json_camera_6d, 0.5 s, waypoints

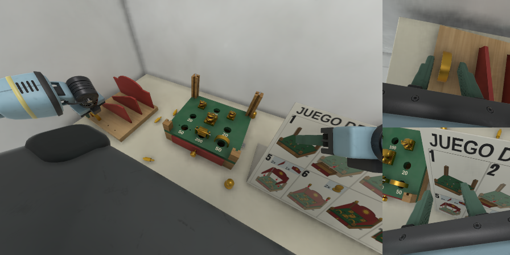R 294 30 304, 3 5 100, 100 4 -3, 49. L -476 -74 616, -49 27 83, 53 -66 53, 41. Base. Camera 503, 0 -62 -78
{"right": {"position": [0.294, 0.030, 0.304], "rotation": [0.040, -0.998, 0.052, 0.999, 0.038, -0.034], "gripper": 0.049}, "left": {"position": [-0.476, -0.074, 0.616], "rotation": [-0.693, -0.698, -0.180, 0.532, -0.664, 0.526], "gripper": 0.041}, "base": [0.000, 0.000, 0.000]}

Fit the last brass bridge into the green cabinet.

{"right": {"position": [0.294, 0.030, 0.304], "rotation": [0.040, -0.998, 0.052, 0.999, 0.038, -0.034], "gripper": 0.049}, "left": {"position": [-0.481, -0.071, 0.622], "rotation": [-0.693, -0.698, -0.180, 0.533, -0.664, 0.524], "gripper": 0.001}, "base": [0.000, 0.000, 0.000]}
